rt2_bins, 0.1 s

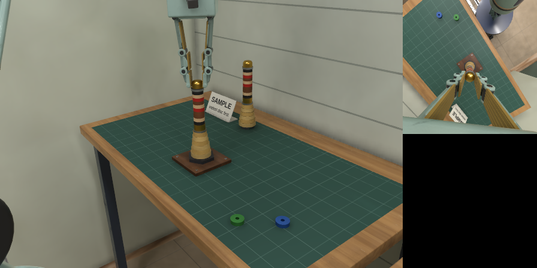R 314 -615 1059, 0 0 -100, 68 74 0, 30. Camera -501 -74 1343, 75 -50 -42, -57 -82 -4

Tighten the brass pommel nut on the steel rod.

0 128 128 128 128 128 128 192
